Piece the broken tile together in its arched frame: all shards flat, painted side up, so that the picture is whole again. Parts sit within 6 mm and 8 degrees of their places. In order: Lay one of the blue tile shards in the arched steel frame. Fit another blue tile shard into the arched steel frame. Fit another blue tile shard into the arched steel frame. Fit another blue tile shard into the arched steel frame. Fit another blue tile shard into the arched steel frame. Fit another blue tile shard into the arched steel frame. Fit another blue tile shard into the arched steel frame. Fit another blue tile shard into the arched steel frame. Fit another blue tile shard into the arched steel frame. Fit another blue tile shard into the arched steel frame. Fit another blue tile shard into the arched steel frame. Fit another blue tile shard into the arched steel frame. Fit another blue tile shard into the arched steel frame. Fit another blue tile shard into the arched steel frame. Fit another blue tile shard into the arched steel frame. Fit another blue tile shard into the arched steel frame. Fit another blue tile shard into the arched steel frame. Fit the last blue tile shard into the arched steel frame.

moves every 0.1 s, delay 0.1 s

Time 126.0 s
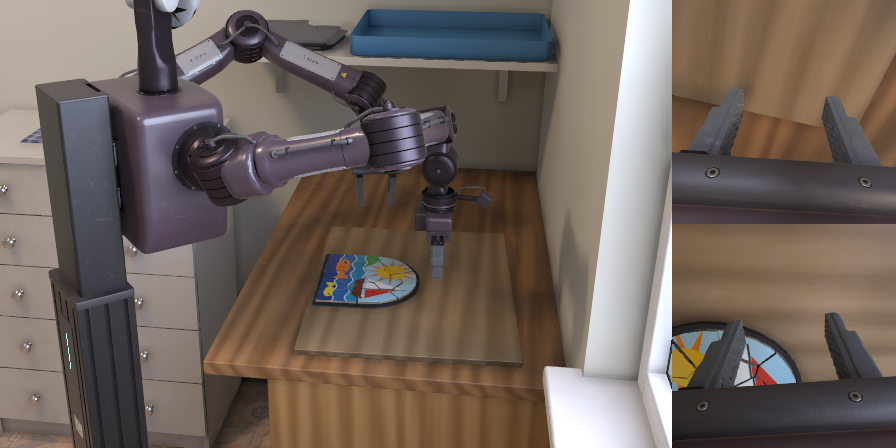C524 R546698651500600500494500400061e519609585 L519698735500600500400500494060e447600737

hold
hold
hold
hold
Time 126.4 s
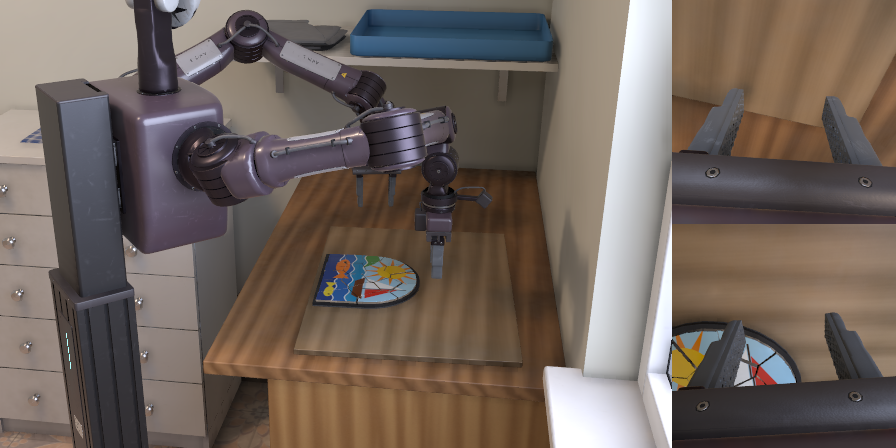C524 R546698651500600500494500400061e519609585 L519698735500600500400500494060e447600737

done
